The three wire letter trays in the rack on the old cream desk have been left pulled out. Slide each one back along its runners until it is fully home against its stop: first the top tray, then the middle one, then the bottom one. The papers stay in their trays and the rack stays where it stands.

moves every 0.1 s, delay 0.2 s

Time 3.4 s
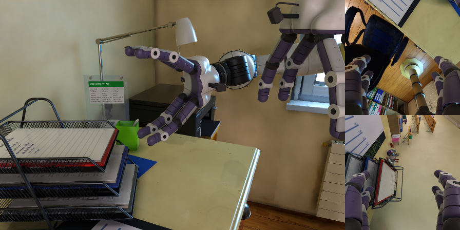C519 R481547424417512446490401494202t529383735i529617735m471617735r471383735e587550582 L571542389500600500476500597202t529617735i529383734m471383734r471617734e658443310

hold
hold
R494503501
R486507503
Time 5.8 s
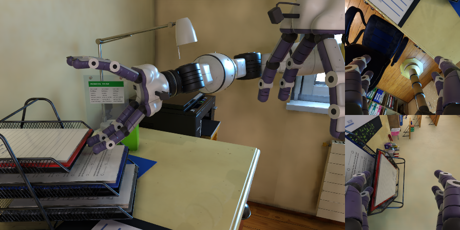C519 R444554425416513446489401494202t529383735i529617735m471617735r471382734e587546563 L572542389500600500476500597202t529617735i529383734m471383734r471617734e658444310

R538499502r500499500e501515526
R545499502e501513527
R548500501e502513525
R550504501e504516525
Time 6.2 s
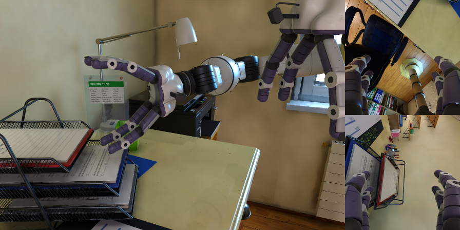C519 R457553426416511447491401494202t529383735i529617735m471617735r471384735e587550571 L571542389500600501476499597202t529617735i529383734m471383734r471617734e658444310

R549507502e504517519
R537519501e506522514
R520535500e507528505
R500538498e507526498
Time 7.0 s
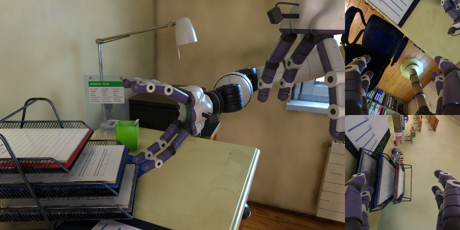C519 R477569426416510447491401494202t529383735i529617735m471617735r471383735e591566581 L571542389500600500476500597202t529617735i529383734m471383734r471617734e658444310

R469499499e497490486
R466500499e497490483
R466499499e497490481
R468500499e498491481
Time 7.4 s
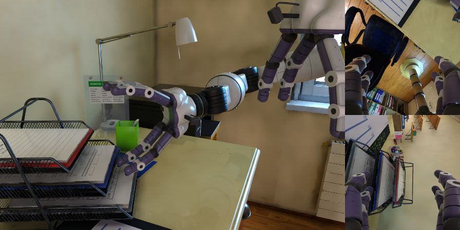C519 R463570426416511446491401494202t529383735i529617735m471617735r471383735e590565575 L571542389500600500476500597202t529617735i529383734m471383734r471617734e658443311

R471500499r500501500e499492481
R475499499e499493481
R480499500e500494485
R486500500e500497488
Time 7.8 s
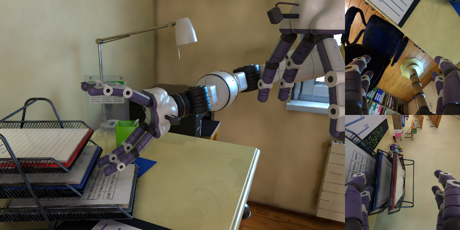C519 R450570425417511446491401494202t529383735i529617735m471617735r471383735e589561567 L571542389500600500476500597202t529617735i529383734m471383734r471617734e658443311

R489499500e500497490
R493500499e500497493
hold
R495501501
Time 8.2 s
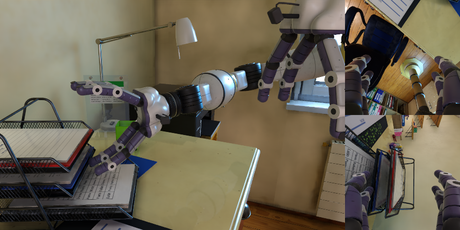C519 R445570425417511446490401494202t529383735i529617735m471617735r471382734e589558562 L572542389500600500476500597202t529617735i529383734m471383734r471617734e658443311

hold
Rr500501501
R503501501
R513500502
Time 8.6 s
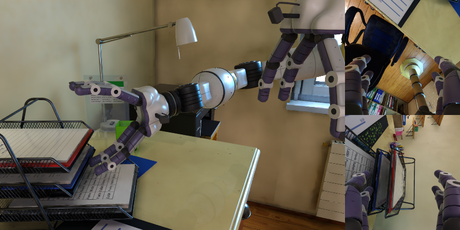C519 R444570425416513447489401494202t529383735i529617735m471617735r471383734e589556561 L572542389500600500476500597202t529617735i529383734m471383734r471617734e658444310

R526500502
R540499502e503518529
R547499502e504518530
R552500502e504517528
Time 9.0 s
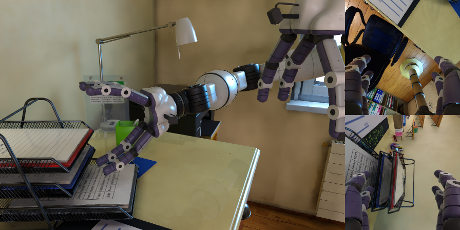C519 R452570426416512447490401494202t529383735i529617735m471617735r471384735e589559567 L571542389500600501476499597202t529617735i529383734m471383734r471617734e658444310

R553500502e505516526
R554500502e505515522
R547509501e507519516
R537525500e510526511
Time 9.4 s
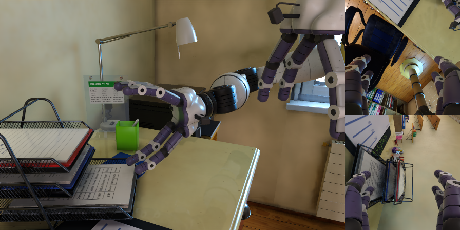C519 R476570427416511447491401494202t529383735i529617735m471617735r471384735e591566580 L571542389500600501476499597202t529617735i529383734m471383734r471617734e658444310

R519535499e511529504
R499537500e509525497
R483528499e505514493
R475513499e500502490
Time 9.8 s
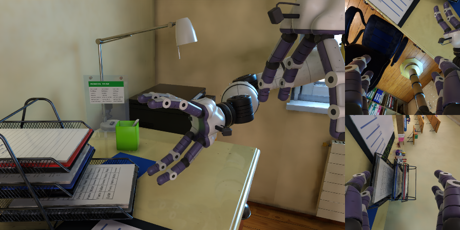C519 R488581427416511447491401494202t529383735i529617735m471617735r471384735e594575585 L571542389500600500476500597202t529617735i529383734m471383734r471617734e658444310

R471504498e497494489
R471500498e495490488
R467500499e495489486
R465500499e496491483
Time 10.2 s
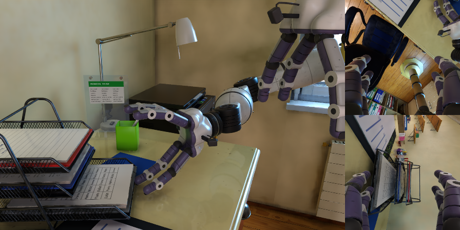C519 R477586426416510446491401494202t529383735i529617735m471617735r471383735e595578580 L572542389500600500476500597202t529617735i529383734m471383734r471617734e658443311

R463499499e496490481
R463499499r500499499e496489478
R464500499e497489477
R469499499e497490477
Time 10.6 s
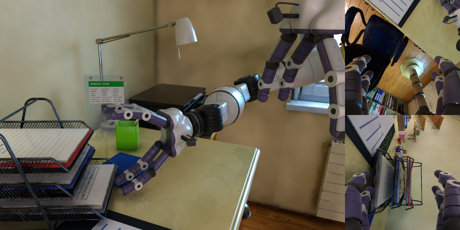C519 R463587426417510446491401494202t529383735i529617735m471617735r471383735e593574573 L572542389500600500476500597202t529617735i529383734m471383734r471617734e658443311

R473499500e498492479
R479499500e499494482
R485500500e500495486
R488499499r500500501e500496487
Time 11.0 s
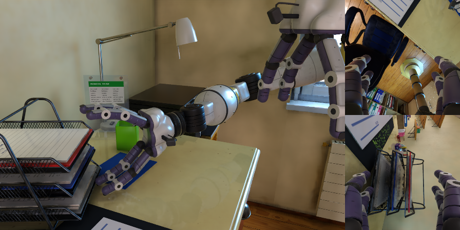C519 R448587425417511446491401494202t529383735i529617735m471617735r471383734e592570563 L571542389500600500476500597202t529617735i529383734m471383734r471617734e658443311

R492500500e500498491
Rr500502501e500500495
hold
hold
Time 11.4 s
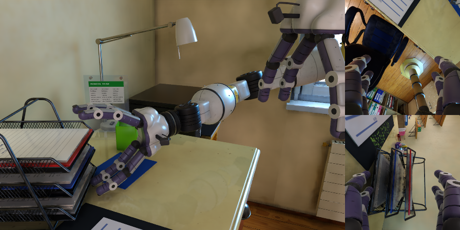C519 R444587425417512446489401494202t529383735i529617735m471617735r471382734e592567558 L572542389500600500476500597202t529617735i529383734m471383734r471617734e658443311

R498499501r500502501
R506499501
R516499502
R529496503
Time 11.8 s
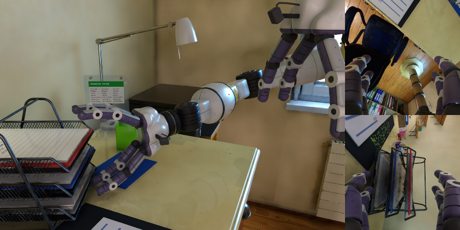C519 R445587425416513447489401494202t529383735i529617735m471617735r471383734e592566559 L572542389500600500476500597202t529617735i529383734m471383734r471617734e658444310

R538491505r500499500e501510533
R539484509e499502537
R538479513e498497537
R533478514e498493533
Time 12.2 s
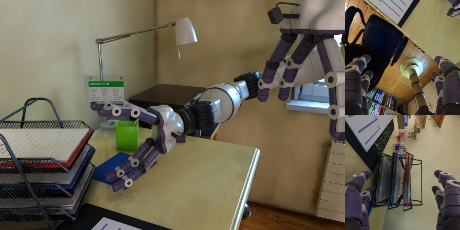C519 R458584427416511447491401494202t529383735i529617735m471617735r471384735e592570569 L571542389500600501476499597202t529617735i529383734m471383734r471617734e658444310

R527478512e499492527
R518485508e499494518
R512490505e500496513
R506496502
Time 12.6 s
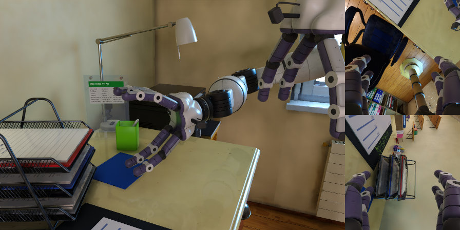C519 R472575433416511447491401494202t529383735i529617735m471617735r471383735e592568584 L572542389500600501476499597202t529617735i529383734m471383734r471617734e658444310

R502498500
hold
R500500500
hold
hold
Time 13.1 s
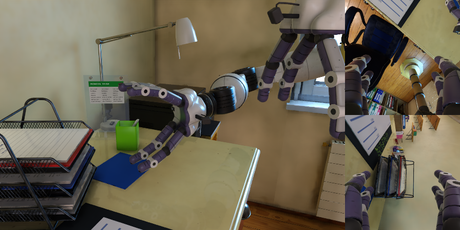C519 R474573434416511446491401494202t529383735i529617735m471617735r471383735e592567587 L571542389500600500476500597202t529617735i529383734m471383734r471617734e658444310

hold
hold
hold
hold
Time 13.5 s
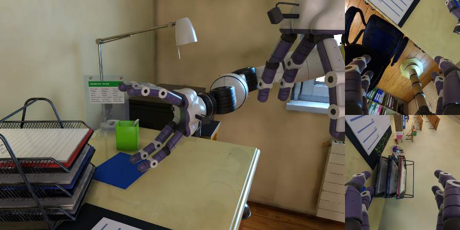C519 R474573434416511446491401494202t529383735i529617735m471617735r471383735e592567587 L571542389500600500476500597202t529617735i529383734m471383734r471617734e658444310

hold
hold
hold
hold
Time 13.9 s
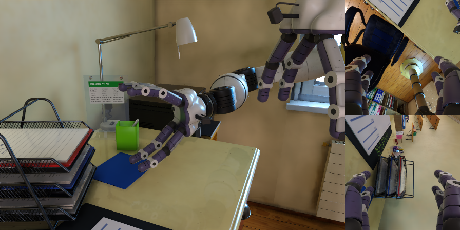C519 R474573434416511446491401494202t529383735i529617735m471617735r471383735e592567587 L571542389500600500476500597202t529617735i529383734m471383734r471617734e658444310

done
